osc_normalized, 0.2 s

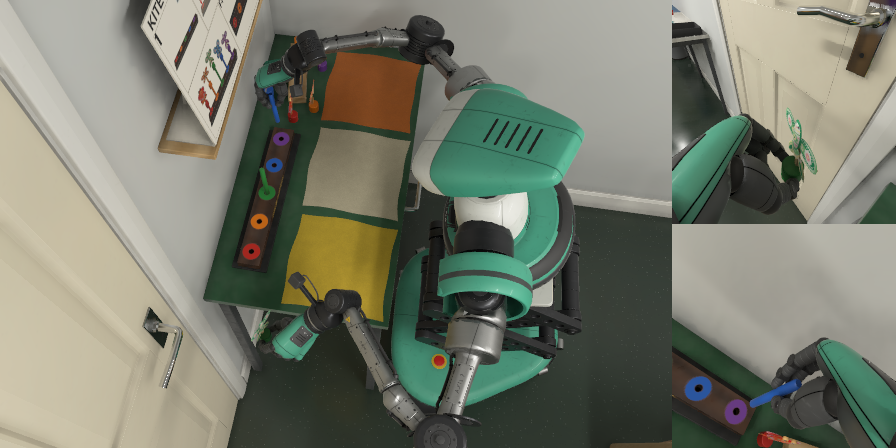R 600 -269 954, 0 -1 -100, 100 -1 0, 3, tips 15 37 124, 24 58 126, 6 53 125, -10 42 59, -21 40 54. L 516 304 883, 58 -22 -79, -37 -93 -1, 10, tips 15 -29 124, 15 -65 125, 6 -45 62, -10 -43 56, -22 -42 51. Base. Camera 278 706 2293, 8 -44 -89, -99 -14 -2

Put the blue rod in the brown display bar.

[0.000, 0.163, -0.084, -0.002, 0.002, 0.019, 1.00, 0.000, 0.000, 0.000, 0.000, 0.000, 0.000, 0.000, 0.000, 0.000, 0.000, 0.000, 0.000, 0.000, 0.000, 0.000, 0.000, 0.000, 0.000, 0.000, 0.000, 0.000, 1.00, 0.000, 0.000, 0.000, 0.000, 0.000, 0.000, 0.000, 0.000, 0.000, 0.000, 0.000, 0.000, 0.000, 0.000, 0.000, 0.000, 0.000, 0.000]
